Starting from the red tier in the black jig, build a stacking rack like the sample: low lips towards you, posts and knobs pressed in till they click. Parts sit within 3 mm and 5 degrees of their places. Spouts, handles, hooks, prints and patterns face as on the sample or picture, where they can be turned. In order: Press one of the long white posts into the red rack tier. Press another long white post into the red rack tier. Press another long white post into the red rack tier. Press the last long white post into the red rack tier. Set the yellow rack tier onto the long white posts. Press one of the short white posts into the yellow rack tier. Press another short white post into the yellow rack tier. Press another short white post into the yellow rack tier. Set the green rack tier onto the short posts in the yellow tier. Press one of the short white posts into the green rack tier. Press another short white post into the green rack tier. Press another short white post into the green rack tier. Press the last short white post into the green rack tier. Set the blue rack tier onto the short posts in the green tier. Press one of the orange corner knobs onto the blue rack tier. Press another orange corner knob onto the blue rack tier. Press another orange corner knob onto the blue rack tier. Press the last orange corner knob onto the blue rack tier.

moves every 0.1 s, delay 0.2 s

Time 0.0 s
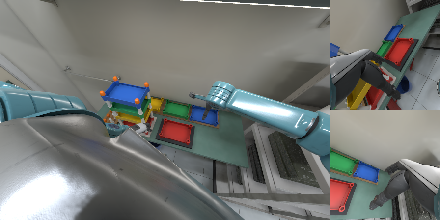C553 R557610333500600500562500579096t515488623i521606624m504606625e590550259 L471643311500600500438500421096t515512623i521394624m504394625e391561303 E538553

hold
R501503496 L502504500t500494501i500506501m500506500
R502509490500499501500 L505510501501501500500t500489501i500511501m500512500
R504517481499497502500 L512516505501503500500t500489501i500512501m500512500
R505525474499496503500 L520521511501504501500t500487500i500512500m500512500
R507532469499496503500 L528513520501504501500t500488500i500511500m500512500
R507536465499495503500e521516476 L534498529501504500500t500488500i500511500m500512500
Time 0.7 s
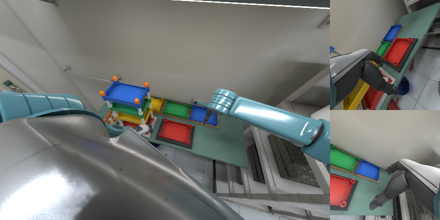C553 R558617325498600499559502581096t515488623i521606624m504606625e595554254 L475649313499600501436501424077t515499624i521408626m504407625e393570299 E538553

R507538462499495503500e521515474 L534483533501504500500t500487500i500511500m500512500
R507538462498495504500 L531473534501503500500t500489500i500511500m500512500
R507539462498495504500 L527468533t500490500i500510500m500511500
R507539462498495503500 L525466532500502499500t500498500i500506500m500505500
R507539462498495503500 L523465533t500498500i500504500m500503500
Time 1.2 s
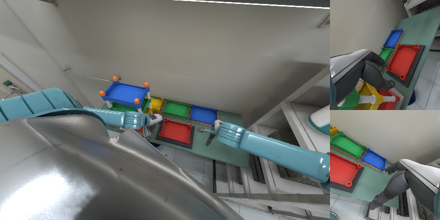C553 R561635308492600497552507585096t515488623i521606624m504606625e604561243 L491642328499600503431501427045t515483624i521424626m504424625e402577306 E538553

R507538462498495503500e511514472 L520464534500502500500t500501500i500501500
R506538461499495503500e509513473 L518464534t500492499i500506499m500503499
R506538462499495503500 L516464535500502500500t500498500i500501500m500501500
R506538462498495503500 L514463536t500494499i500504499m500502499
R506538462498495502500 L511463537500502500500t500501500i500497500m500499500
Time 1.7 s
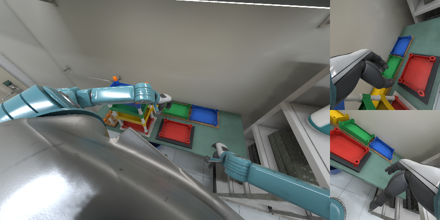C553 R564657285487599493542512590096t515488623i521606624m504606625e611572225 L503621348499600503429501430032t515477624i521431625m504429625e413575320 E538553

R505538461498495502500e501513474 L507464538500502500500
R504537461499495502500e499513476 L503465540500502499500
R503537461499495502500 L498467541500502499500
R502537460499495502500 L493469542500502500500
R501536459499495501500 L487472543500502500500
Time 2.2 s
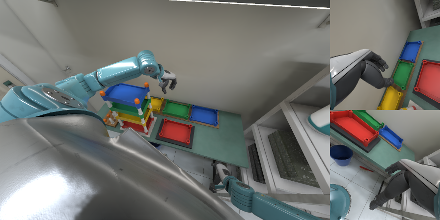C553 R567678264484598489533516593096t515488623i521606624m504606625e610580211 L506602369500600502426501433034t515477624i521429625m504429625e420569329 E538553

R500536459500495500500 L482475543500502500500
R498535459501496498500e487518476 L477479543500502500500
R495534458502497497500e484519477 L473482542500502500500
R493534458503498494500 L469485541500502500500
R493534457505499492500 L467487540500502500500
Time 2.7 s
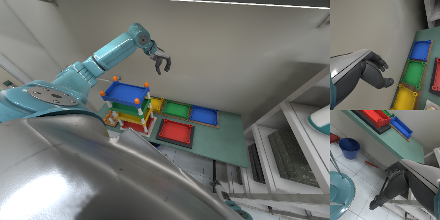C553 R566697242486598488525515596096t515488623i521606624m504606625e604590198 L495589392500600501423501436034t515478624i521429625m504429625e422562334 E538553

R493531460506500491500 L468490536500502500500
R493528464507501490500 L470493531500502500500
R493522473506501491500e471519490 L475495524
R495516480505501493500e476514496 L481497518500501501500
R498510489503500496500 L489499511
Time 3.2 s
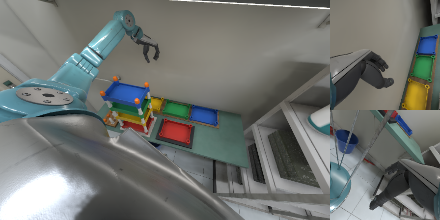C553 R563712222502600498527502596096t515488623i521606624m504606625e589601186 L479584409501600500421501439034t515478624i521429625m504429625e426558337 E538553

R499504495501500498500 L496500504
hold
hold
hold
B498502499
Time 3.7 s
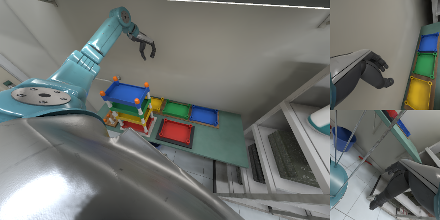C553 R562715219506600501527498596096t515488623i521606624m504606625e585603185 L477584412500600500421500439034t515478624i521429625m504429625e427557338 E538553

B492508498
B484515496
B475522494
B468529492
B463535490
B459539489
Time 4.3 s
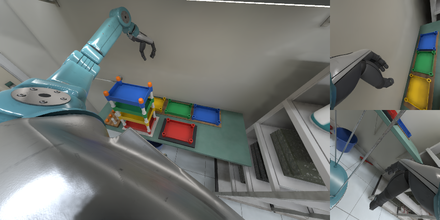C553 R562715219506600501527498596096t515488623i521606624m504606625e582603184 L476584412500600500421500439034t515478624i521429625m504429625e424557338 E538553

B455542488
B453544488
B452544488
B453543488
B456541488
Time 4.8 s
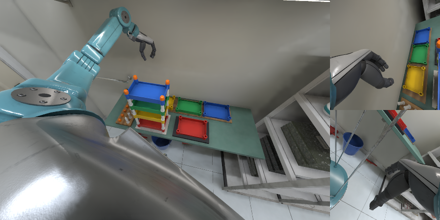C553 R562715219506600501527498596096t515488623i521606624m504606625e585603185 L476584412500600500421500439034t515478624i521429625m504429625e427557338 E538553

B459538489
B464534491
B470528492
B477522494
B484515496
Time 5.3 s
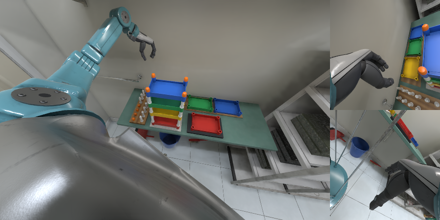C553 R563715219506600501527498596096t515488623i521606624m504606625e585603185 L477584412500600500421500439034t515478624i521429625m504429625e427557338 E538553

B492507498
hold
hold
hold
hold
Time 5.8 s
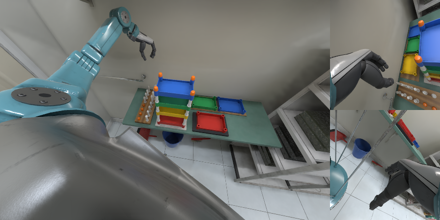C553 R563715219506600501527498596096t515488623i521606624m504606625e585603185 L477584412500600500421500439034t515478624i521429625m504429625e427557338 E538553

hold
hold
hold
hold
R500503500e499503495 L500503500
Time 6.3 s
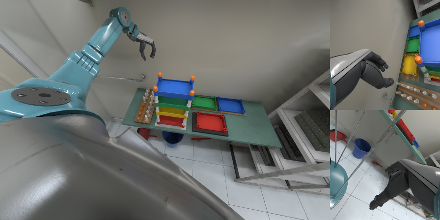C553 R563715219506600501527498596096t515488623i521606624m504606625e585603185 L477584412500600500421500439034t515478624i521429625m504429625e427557338 E538553

R499507500e497507490 L500507500e501509500
R500511499e496511488 L500512500e502514500
R500515500e496515489 L500516500e502518500
R500520500e495520490 L500520500e501522500
R500524500e494523492 L500524500e501525500
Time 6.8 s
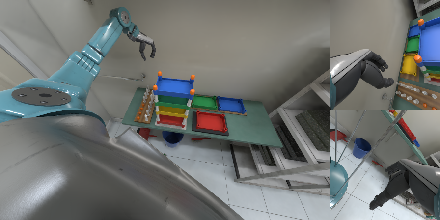C553 R562715219506600501527498596096t515488623i521606624m504606625e583605181 L476584412500600500421500439034t515478624i521429625m504429625e427559338 E538553

R500527499e491525494 L500527500e501526500
R500524500e494523495 L501524500e501524500
R500521500e497521495 L501521500e500522501
R500521500e497521496 L500522500e500522501
R500521500e498521496 L499521500e500522501
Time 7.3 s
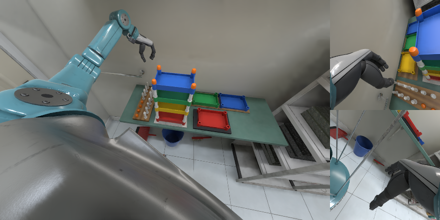C553 R562717218506600501527498596096t515488623i521606624m504606625e579604177 L476586411500600500421500439034t515478624i521429625m504429625e427559337 E538553

R499521500e499521496 L500521500e500522501
R500521500e499522497 L500521500e500523501
R500522500e498522498 L500522500e500523501
R500521500e498521497 L500521500e500522501
R500522500e498521497 L500522500e500522501
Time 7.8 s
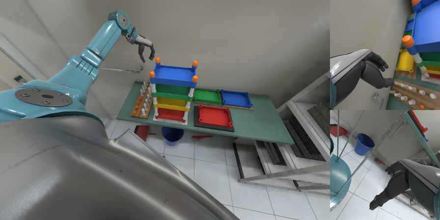C553 R560717217506600501527498596096t515488623i521606624m504606625e577604174 L475586410500600500421500439034t515478624i521429625m504429625e425560336 E538553

R500521499e499521497 L500521500e500522502
R500521500e499521498 L500522500e500522502
R500520500e500520498 L500521500e500521502
R499521500e499521498 L500521500e500522502
R500521500e499521498 L500521500e500522502
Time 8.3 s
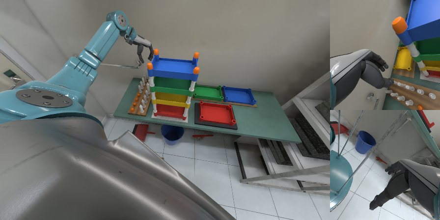C553 R559717215506600501527498596096t515488623i521606624m504606625e574605171 L473586408500600500421500439034t515478624i521429625m504429625e423562335 E538553

R500521500e499521498 L500521500e499522502
R500522500e498521499 L500522500e499522501
R500522500e498521499 L500522500e499522502
R500521500e499521498 L500521500e499522502
R500521500e499521498 L500521500e499522502
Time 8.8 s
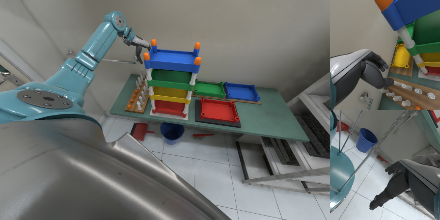C553 R557717213506600501527498596096t515488623i521606624m504606625e572604168 L472586406500600500421500439034t515478624i521429625m504429625e421561333 E538553

R500521500e499520499 L500521500e499522502
R500521500e499520499 L500520500e499521502
R500519500e499520498 L500519500e498521502
R500516501e501518495 L500516500e499519502
R501511501e501513494 L499511500e499515502
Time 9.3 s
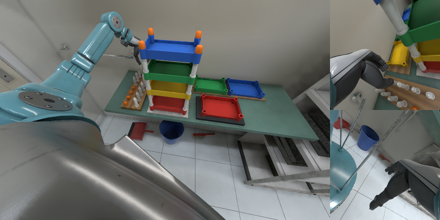C553 R555716209506600501527498596096t515488623i521606624m504606625e569605164 L469585402500600500421500439034t515478624i521429625m504429625e418563331 E538553

R501507500e499508496 L500506499e499509501
R500503500e498503498 L500501499e500503500
hold
hold
hold
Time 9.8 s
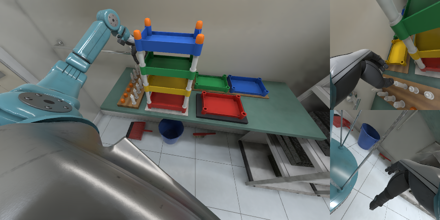C553 R554714208506600501527498596096t515488623i521606624m504606625e567602160 L468583400500600500421500439034t515478624i521429625m504429625e416561329 E538553

L499503501500503500500
L499505503500507499500
L498509504500511499500
L497513504501514499500
L496515504501516499500
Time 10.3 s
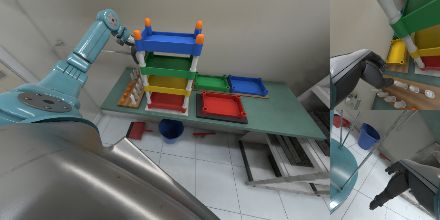C553 R554714208506600501527498596096t515488623i521606624m504606625e567603161 L467584401501600500417501445034t515478624i521429625m504429625e417561330 E538553

L494515503501518498500
L493512502500517498500
L493508501500515499500
L495509501500510499500
L497512500500506499500
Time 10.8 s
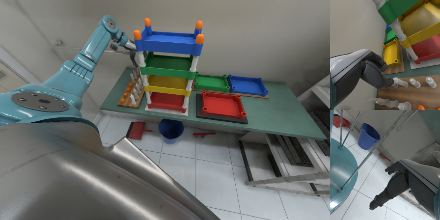C553 R554714208506600501527498596096t515488623i521606624m504606625e567603161 L465591403504600501405504469034t515478624i521429625m504429625e422562332 E538553

L498509500500503500500
hold
hold
hold
Le497497499
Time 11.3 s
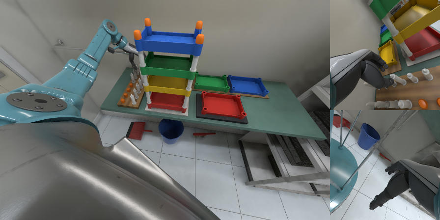C553 R554714208506600501527498596096t515488623i521606624m504606625e567603161 L463595403505600500402505480034t515478624i521429625m504429625e424562334 E538553

Le492491499
Le489487499
Le490486500
Le491486500
Le492486500
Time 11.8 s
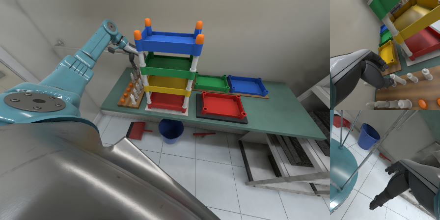C553 R554714208506600501527498596096t515488623i521606624m504606625e567603161 L463595403505600500402505480034t515478624i521429625m504429625e421557333 E538553

Le493486500
Le495487500
Le496488500
Le497488500
Le497489500
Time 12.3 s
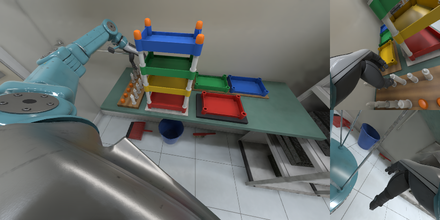C553 R554714208506600501527498596096t515488623i521606624m504606625e567603161 L463595403505600500402505480034t515478624i521429625m504429625e418551334 E538553

Le498489500
L500500500e499490501
Le499488501
R500500500
Le499491499
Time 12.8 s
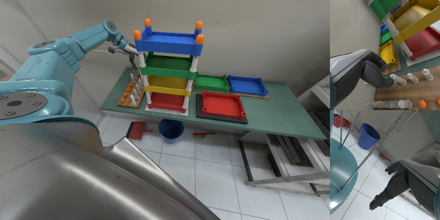C553 R554715208506600501527498596096t515488623i521606624m504606625e567603161 L463595403505600500402505480034t515478624i521429625m504429625e417545334 E538553

Le500489501
hold
hold
hold
L499504500
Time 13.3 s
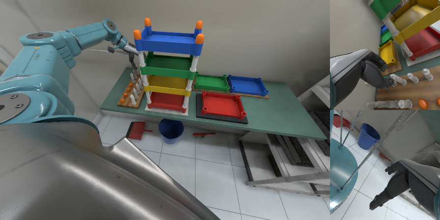C553 R554714208506600501527498596096t515488623i521606624m504606625e567602160 L463594403505600500402505480034t515478624i521429625m504429625e416540334 E538553

L500520500501500500500t500496500i500504500m500504500
L500538500
L500547499t500496500i500504500m500504500
L500546500t500497500i500504500m500504500e512515504
L500536500t500497500i500504500m500504500
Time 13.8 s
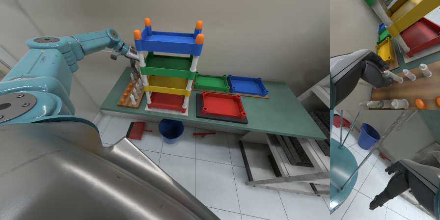C553 R554714208506600501527498596096t515488623i521606624m504606625e567602160 L463605403505600501402505480028t515475624i521432625m504432625e417543334 E538553

L500524500t500497500i500504500m500504500
L500514500t500497500i500504500m500504500
L499506500t500497500i500504500m500504500
Lt500497500i500504500m500504500
L500500500t500496500i500504500m500504500
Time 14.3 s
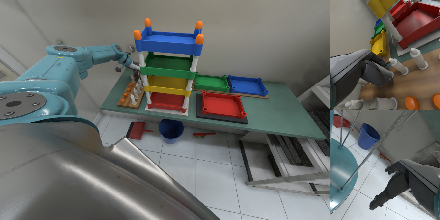C553 R554715208506600501527498596096t515488623i521606624m504606625e567603161 L463620403505600501402505480017t516470624i521438625m504438625e422550336 E538553

Li500505500m500504500
Lt500498499i500502499m500499500
L501500497t500494498i500504498m500500499
L502500495t501489496i499506497m500501498
L502500492t501489497i499507498
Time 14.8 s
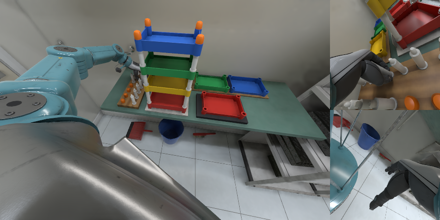C553 R554715208506600501527498596096t515488623i521606624m504606625e567603161 L463620403505600501402505480013t515468624i521440625m504441625e421550336 E538553

L503500490t502489497m500503499
L503500489t502489497i500506498m500505498
L503500489t502491497i500504498m500506498
L503500489t500495499i500503499m500507498
L502500490t500497499i500502499m500501500
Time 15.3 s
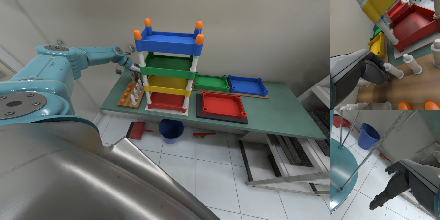C553 R554715208506600501527498596096t515488623i521606624m504606625e567603161 L465620399505600501402505480000t516460622i520447623m504442624e417549334 E538553

L502500492t499507503i501495503m500497503
L501500495i501494502m500496502
Lt500500501i500499501m500499501
Lt501491498i499506498m500504499
L500500500t502488496i499508497m500505498
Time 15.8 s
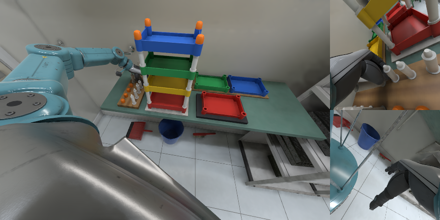C553 R554715208506600501527498596096t515488623i521606624m504606625e567603161 L466620395505600501402505480005t515463623i521443625m504443625e413547332 E538553

Li500507498
Lt500506502i501497501m500498501
Lt500510502i500494501m500493502
L500499502t500515502i500489501m500488502
L499498505t500518501i500485501m500485501
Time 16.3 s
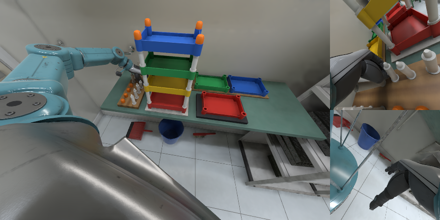C553 R554715208506600501527498596096t515488623i521606624m504606625e567603161 L466620395505600501402505480000t515458623i521446624m504446624e413547332 E538553

L498494506t500522500i500485500m500485500
L499487505i500489500
L499475504t500506500
L499464503t500499500
L499458502
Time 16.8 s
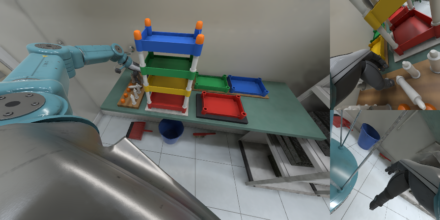C553 R554715208506600501527498596096t515488623i521606624m504606625e567603161 L465614397505600501402505480043t515484624i521426625m504426625e414546332 E538553

L497458502
L493465504
L489474508
L487486512
L487495514
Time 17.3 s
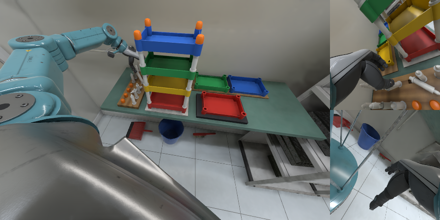C553 R554715208506600501527498596096t515488623i521606624m504606625e567603161 L462594399505600501402505480040t515481624i521426625m504426625e411541331 E538553

L490501511
L493503508
L496503504
hold
hold
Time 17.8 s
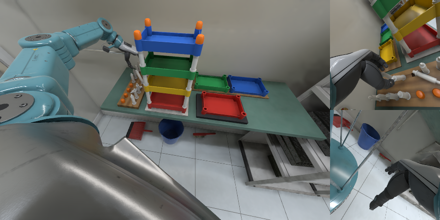C553 R554715208506600501527498596096t515488623i521606624m504606625e567603161 L457594404505600501402505480040t515481624i521426625m504426625e415541333 E538553

hold
L500508501
L500516502
L501521502
L502522500
L504518499e503503501
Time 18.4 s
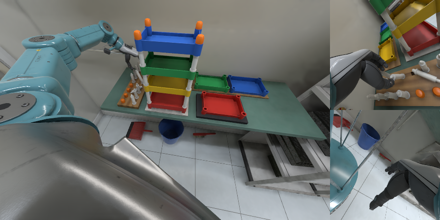C553 R554715208506600501527498596096t515488623i521606624m504606625e567603161 L457597405505600501402505480040t515481624i521426625m504426625e416543334 E538553

L505512499
L506507500
L506504499
L506502499
L506501498
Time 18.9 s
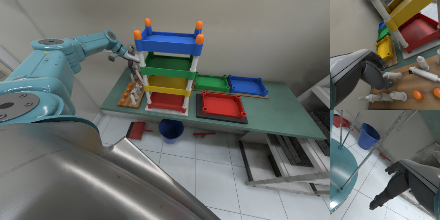C553 R554715208506600501527498596096t515488623i521606624m504606625e567603161 L460606405505600501402505480040t515481624i521426625m504426625e418545335 E538553

L505501498
L504501498
L504502498
L503502498
hold
